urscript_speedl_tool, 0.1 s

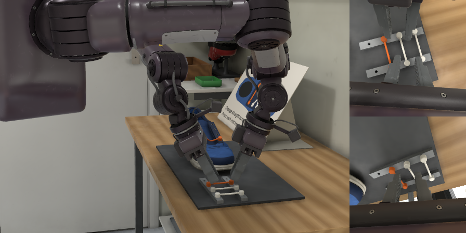R 154 415 1059, -35 93 3, -10 0 -100, 24. L 97 415 1044, 50 87 -5, -10 0 -100, 24. Base. Camera 474, 0 25 97, 100 -1 0

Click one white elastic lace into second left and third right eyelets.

speedl(in_tool([0.015, 0.000, 0.031, 0.00, 0.00, 0.00]), a=5) # right
rq_move(200) # right
speedl(in_tool([-0.015, -0.005, 0.032, 0.00, 0.00, 0.00]), a=5) # left
rq_move(200) # left
set_base([0.000, 0.000, 0.00])
